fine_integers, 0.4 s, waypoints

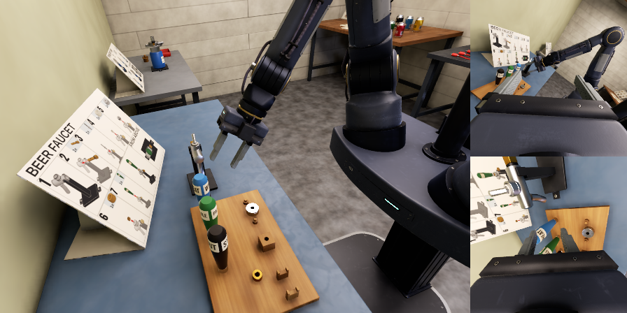R 505 -157 953, 57 5 -82, -81 16 -56, 49. L 321 233 1192, 32 -95 -7, -84 -31 44, 110. Base. Camera 610 324 1320, -21 -78 -59, -95 31 -7
50476,-15734,95254,-17080,19685,-4867,4850,32096,23259,119155,16223,-6795,10814,11000,0,0,0

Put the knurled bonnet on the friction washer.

49590,-14158,94094,-22548,13735,-5360,4850,32106,23283,119149,16221,-6804,10823,11000,12,3,1
